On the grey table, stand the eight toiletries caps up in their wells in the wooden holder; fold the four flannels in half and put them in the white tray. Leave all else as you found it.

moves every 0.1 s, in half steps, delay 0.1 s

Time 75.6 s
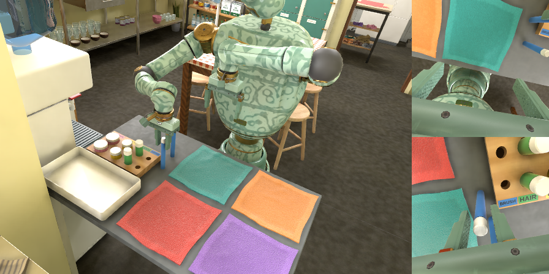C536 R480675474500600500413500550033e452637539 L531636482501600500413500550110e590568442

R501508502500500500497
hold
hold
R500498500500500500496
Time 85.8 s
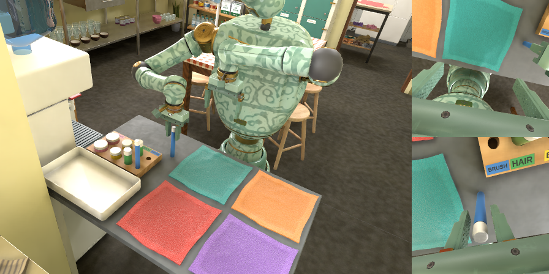C536 R488677494500600500413500550033e448637552 L531636483501600500413500550110e590568442

hold
R500498500500500500496
R500498500
R500500500500500500496
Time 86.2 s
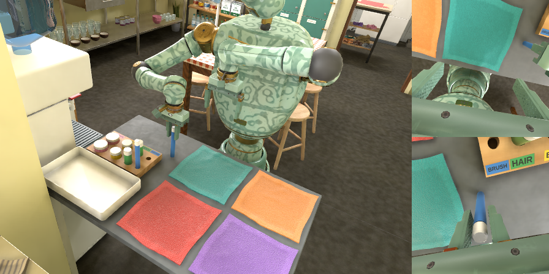C536 R488677494500600500413500550025e448637553 L531636483501600500413500550110e590568442

R501500502
R501498502500500500496
hold
R502500499500500500496
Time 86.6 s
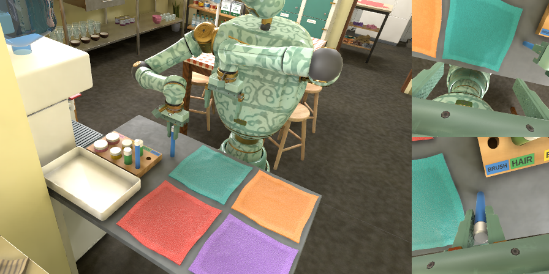C536 R488677494500600500413500550017e448637553 L531636483501600500413500550110e590568442

hold
R500498500500500500496
hold
hold
R501500502
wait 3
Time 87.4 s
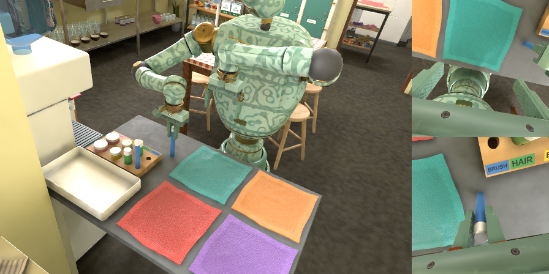C536 R488677494500600500413500550017e448637553 L531636483501600500413500550110e590568442

R500488500
R500474500
R503460501
R500452500
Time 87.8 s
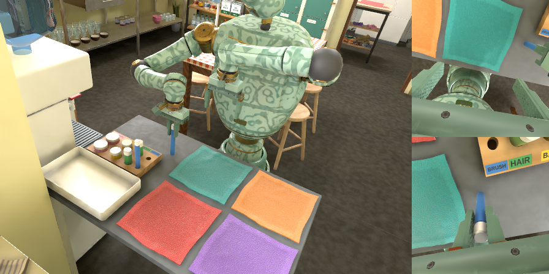C536 R488674494500600500414500550017e447635552 L531636483501600500413500550110e590568442

R486446490500498500500
R472446481e488464485
R455464470e494482489
R441488462e501496491
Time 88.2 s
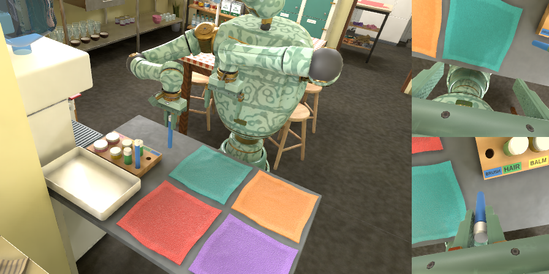C536 R484663491500600499413500549017e444627549 L531636483501600500413500550110e590568442

R435498456e505502490
R437500457e507506489
R446508464
R458516473
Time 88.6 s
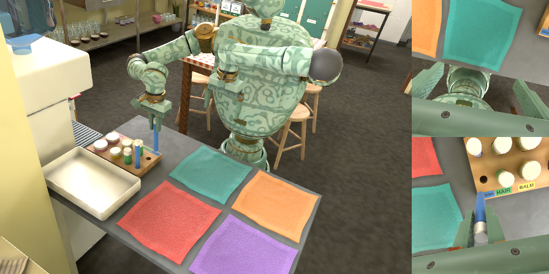C536 R472662483501600500413500549017e445627547 L531636483501600500413500550110e590568442

R475520484
R488520491
R497514499
hold
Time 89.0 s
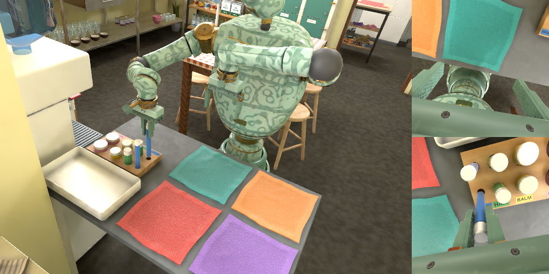C536 R466666479500600500413500550017e446630546 L531636483501600500413500550110e590568442

hold
hold
R500502500
R500506500
R500510500
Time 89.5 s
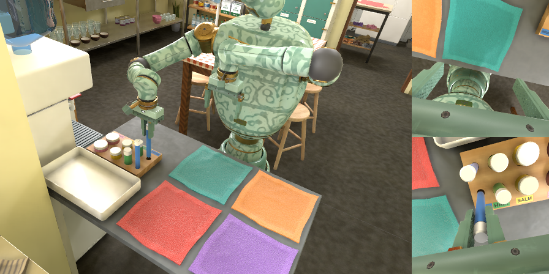C536 R466667479500600500413500549017e447631546 L531636483501600500413500550110e590568442

R500510500
R500508500
R500506500
R502506499
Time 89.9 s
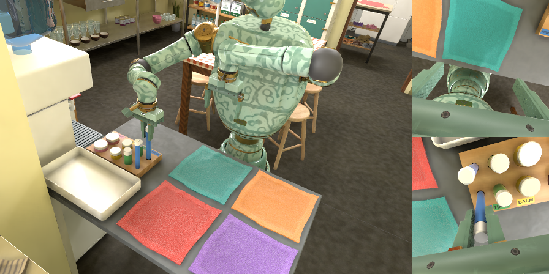C536 R465669478500600500413500549017e447632546 L531636483501600500413500550110e590568442

R502504499
R501504502
R501506502
R501506502
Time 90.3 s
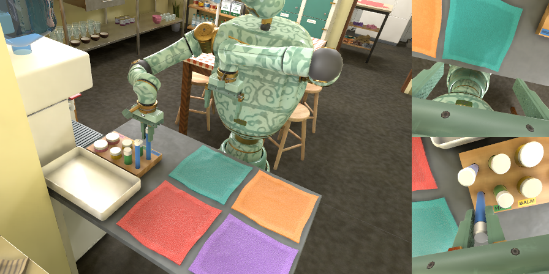C536 R465670478500600499413500549017e448633546 L531636483501600500413500550110e590568442

R500508500e506512500
R500510500
R500510500
R501510502
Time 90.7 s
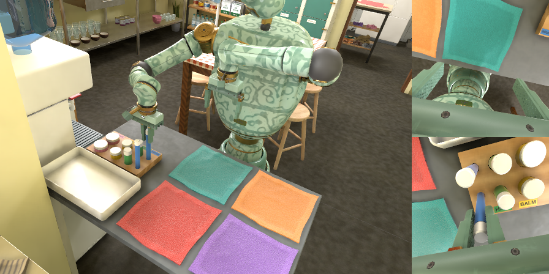C536 R465672478500600500413500549017e449635547 L531636483501600500413500550110e590568442

R501510502
R500508500
R500506500
hold
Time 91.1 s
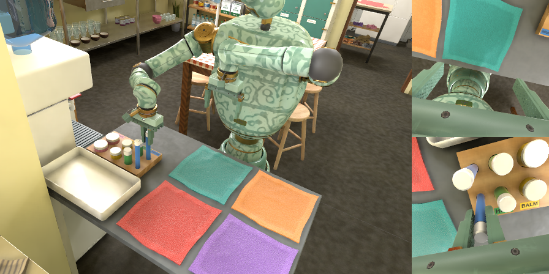C536 R465675478500600499413500549017e449637547 L531636483501600500413500550110e590568442

hold
R503500501500500500515
hold
hold
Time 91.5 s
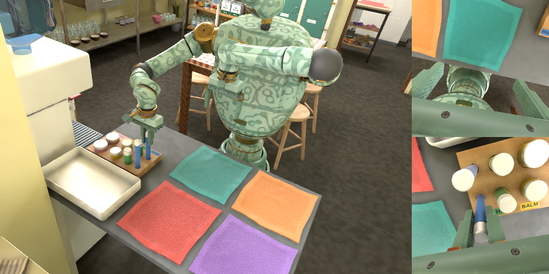C536 R465675478500600499413500549031e449637547 L531636483501600500413500550110e590568442

hold
hold
hold
hold
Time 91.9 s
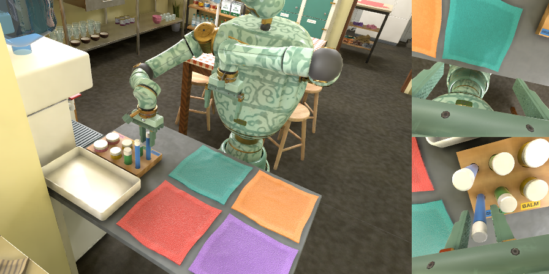C536 R466675478500600499413500549032e449637547 L531636483501600500413500550110e590568442

hold
hold
hold
R500490500 L503500497500496500500
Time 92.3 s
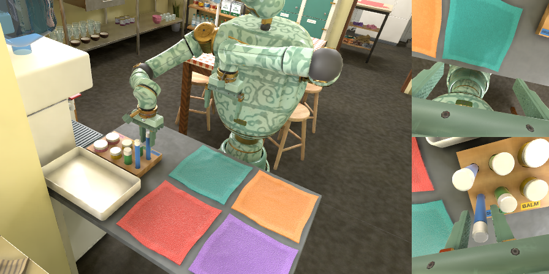C536 R466675478500600500413500549032e449637547 L531636483501600500413500550110e590568442

R500478500 L505504492500494500496
R500466500 L507506485500490500500
R500456500 L509508479500486500496
R501444497 L512512474500480500500
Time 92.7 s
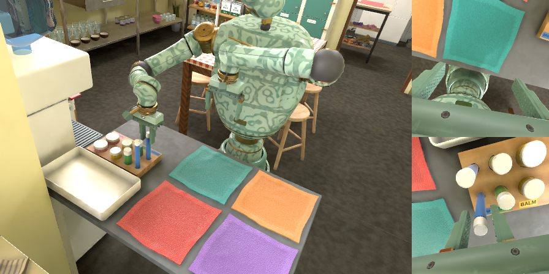C536 R465671478500600499413500549032e448634546 L532637481501600500411500546106e591569441

R506438493e489460481 L515514471500478500496
R510450488500492500500 L516514468500476500500
R513468483502482499504 L516512468498478501496
R514480480502476499500 L515514467498478501500
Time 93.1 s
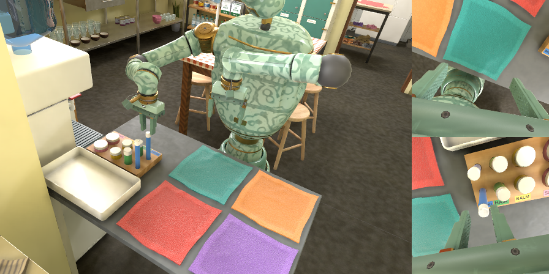C536 R466660477500600499412500548032e446626543 L535640475500600500405500531099e596571439

R516488479500476500500 L514514469500478500496
R519496476500474500500 L514514469500476500500
R520498473500474500505e510494471 L514514467500476500497
R521500471500474500500 L512516468500476500500
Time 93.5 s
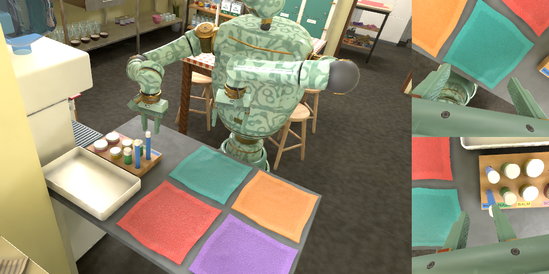C536 R470657472500600500405500531036e448625537 L538643467500600500401500515091e601573436

R521504469500474500500 L511516466500476500496
R519508472500474500500 L509516467500478500500
R516508475498474501500e515500477 L507518466498478501496
R514508480498474501500 L502520465498478501500
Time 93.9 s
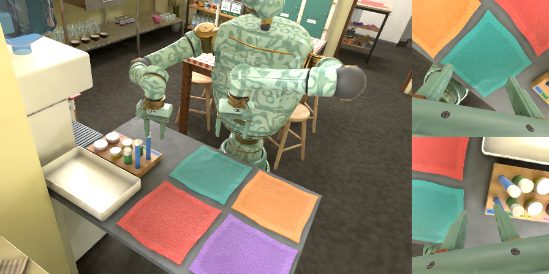C536 R474658465500600501401500512041e451625530 L540647460500600501400500497084e606576434

R511508483500474500503 L502520465500478500497
R511512483500472500500 L501520468500476500500
R510512481500474500500 L499518468500476500497
R510512481498474501500 L498518471500478500500
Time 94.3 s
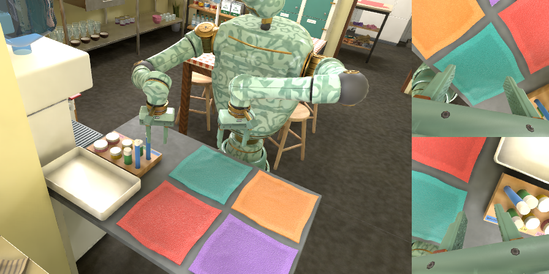C536 R477660461500600501400500491044e455626526 L540651453500600500402500480077e608579433

R512514481498474501500e513508484 L495520470498478501497
R510516481500474500500e513506484 L493520469498478501500
R512516481500474500500 L490522467500476500497
R512516481500474500500 L488524468500476500500
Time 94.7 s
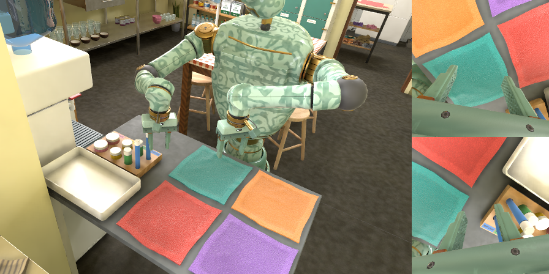C536 R479664457500600501404500472044e458628523 L539656446500600500407500463071e608583432

R512516481500474500503 L486524469500478500497
R510516481498474501500 L484524468498478501500
R510516481498474501500 L486526467498476501497
R512516481500474500500 L486526467500476500500
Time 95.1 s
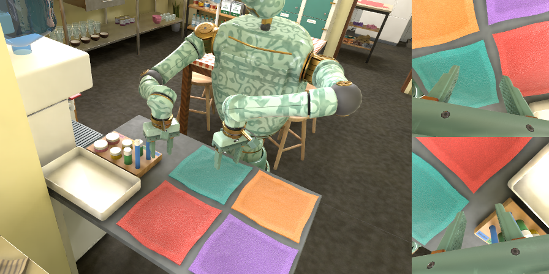C536 R481667452500600501411500454047e463632519 L536661438500600500415500448065e606587432

R511516479500474500500 L486526467500478500497
R511516479498474501500 L484524468498478501500
R512516481498474501500 L486524467498476501497
R512516481499474498500e531514485 L486526467498476501500
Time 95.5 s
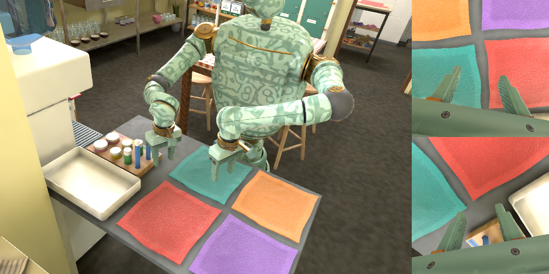C536 R483671448500600501422500437047e469634516 L533667431500600500425501434059e602592432

R510516481500474500503 L485526465498478501497
R510516481500474500500 L485526465500478500500
R512514481498474501500 L485524469500478500500
R511512483498478501500 L488520473498480501500
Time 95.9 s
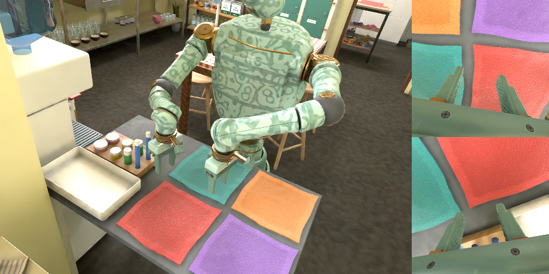C536 R485674444500600501434501425050e475636512 L530672424500600500436500423053e598596433

R508510486500482500500 L489516476498484501497
R507508491500486500500 L491512482498488501500
R504506494498490501500 L494508489500492500500
R503502497 L498504494
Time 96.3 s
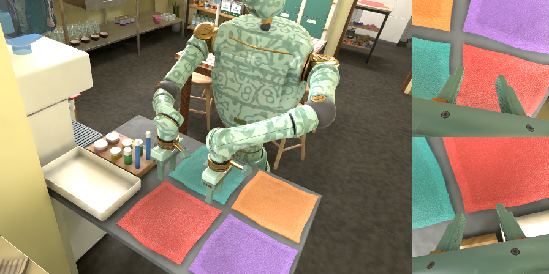C536 R487677440500600501447501415050e478636510 L527676419501600500448501415050e594600434

L500500500499498503500
R500498500500500500500
L500498500500500500500
R501498502
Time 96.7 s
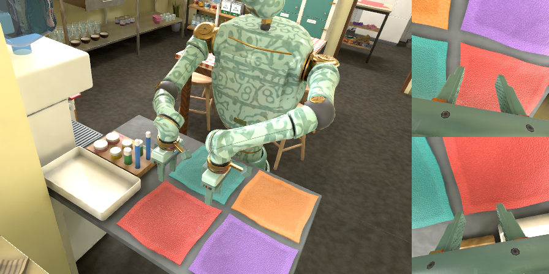C536 R488678439500600500450500413050e479636510 L526677417500600500450500413050e594601434

L501500502
hold
Re485484499
R500498500e468466499
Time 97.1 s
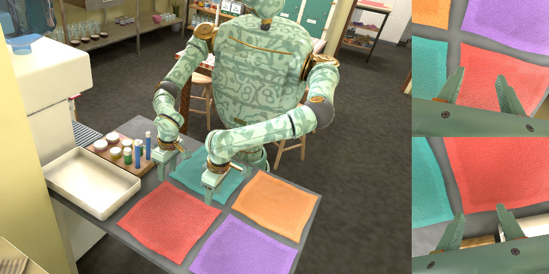C536 R488677439500600500450500413050e479636510 L526677417500600500450500413050e593601434

Re463456499
R500498500e465452498
R502496499e471450498
Re475450496
